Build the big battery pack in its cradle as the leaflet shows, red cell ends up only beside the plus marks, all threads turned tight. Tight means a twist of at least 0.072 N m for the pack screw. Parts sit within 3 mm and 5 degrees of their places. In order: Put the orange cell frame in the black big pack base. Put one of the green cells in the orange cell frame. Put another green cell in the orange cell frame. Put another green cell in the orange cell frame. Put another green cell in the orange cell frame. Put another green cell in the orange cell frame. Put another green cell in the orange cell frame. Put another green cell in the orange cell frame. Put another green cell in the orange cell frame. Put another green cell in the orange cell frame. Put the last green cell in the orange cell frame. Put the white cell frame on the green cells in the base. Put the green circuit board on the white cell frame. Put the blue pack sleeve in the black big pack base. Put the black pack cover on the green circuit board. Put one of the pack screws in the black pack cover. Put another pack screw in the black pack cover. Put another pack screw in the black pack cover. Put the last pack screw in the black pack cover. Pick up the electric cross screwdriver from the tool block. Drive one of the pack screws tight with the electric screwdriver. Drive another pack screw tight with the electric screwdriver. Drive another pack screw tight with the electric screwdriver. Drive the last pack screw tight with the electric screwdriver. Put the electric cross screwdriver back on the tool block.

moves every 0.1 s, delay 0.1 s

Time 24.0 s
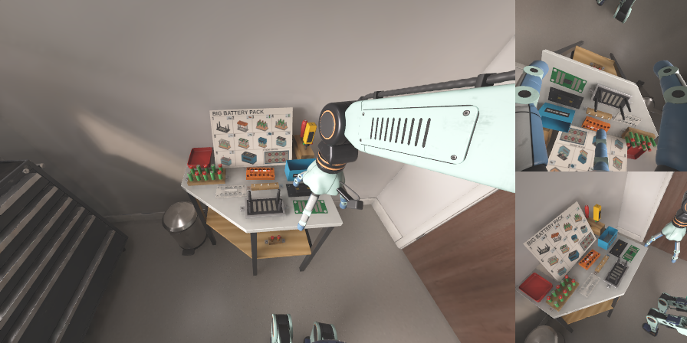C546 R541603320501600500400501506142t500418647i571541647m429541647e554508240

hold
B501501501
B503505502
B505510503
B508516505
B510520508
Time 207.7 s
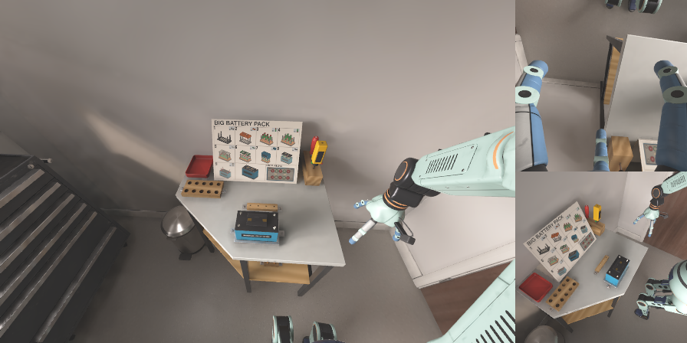C546 R595637318500600500410500544142t500418647i571541647m429541647e564515262

hold
hold
hold
hold
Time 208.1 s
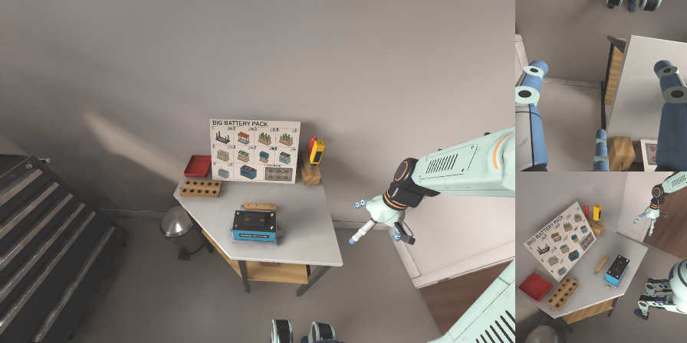C546 R595637318500600500410500544142t500418647i571541647m429541647e564515262

hold
R500497500
R500490501e500490500
R500481502e501480501
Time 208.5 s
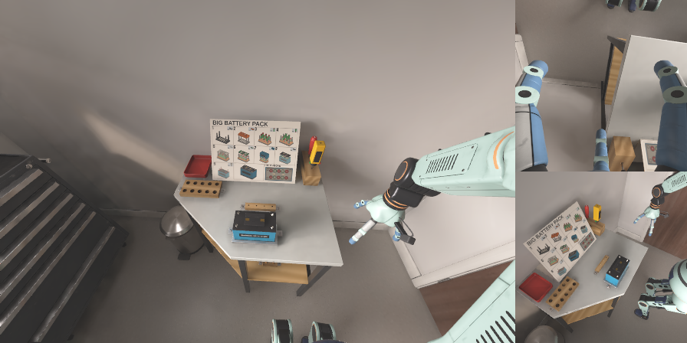C546 R595636318500600500410500544142t500418647i571541647m429541647e564514261

R501476503501500500500e501474501
R500477502e501474501
R500479500e502475503
R500486498499500500500e505477507
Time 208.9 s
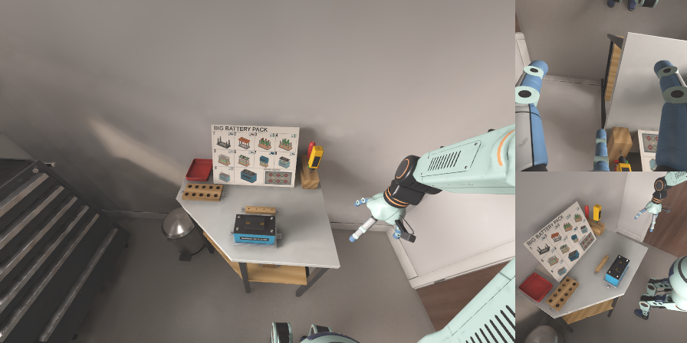C546 R595636320500600501410499544142t500418647i571541647m429541647e565512262

R500496497e504487507
Re502497503
hold
hold
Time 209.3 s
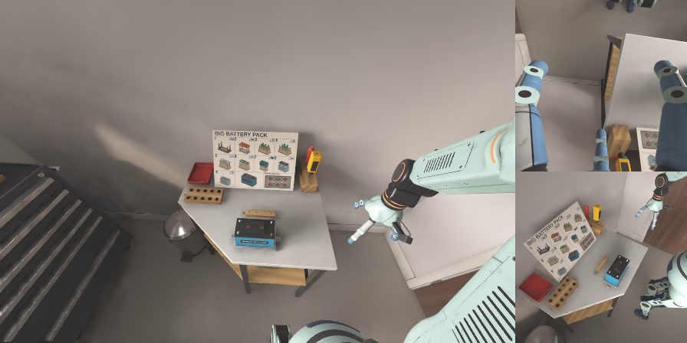C546 R595639318500600500410500544142t500418647i571541647m429541647e566514264

R500498500
R500500504t500505500i496498500m504498500
R497497511500504500500t500512500i489494500m510494500
R494494520500508500500t500512500
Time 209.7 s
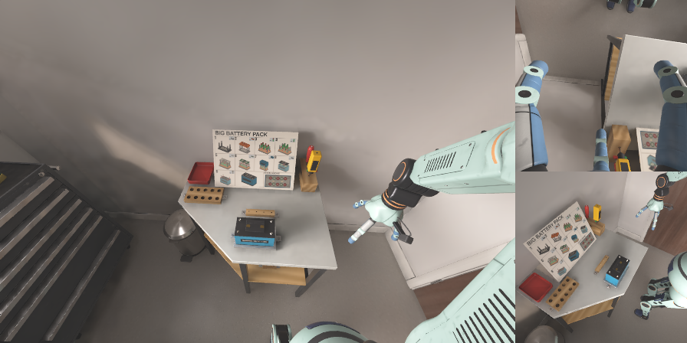C546 R594638320500600500410500544142t500421647i568540647m432539647e566514265

R491491530500512500500t500510500i491495499m508495499
R489490537500515500500t500506499i491495499m508495499
R488489541500516500500t500505500i491494500m509495500
R487489544500517500500t500505500i490494500m510495500
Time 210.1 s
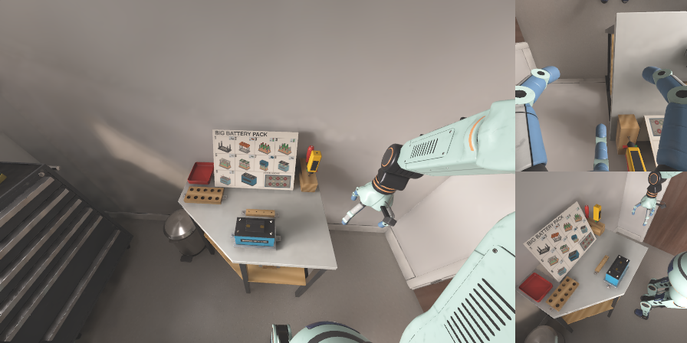C546 R590634334500600500421500561114t500434647i555532646m444532647e565517272

R486489545500518501500t500507500i489494500m510494500
R486489545501518501500t500508500i490494500m510495500
R487490545501518500500t500508500i490494500m510494500
R487491545500518500500t500508500i496497500m509495500
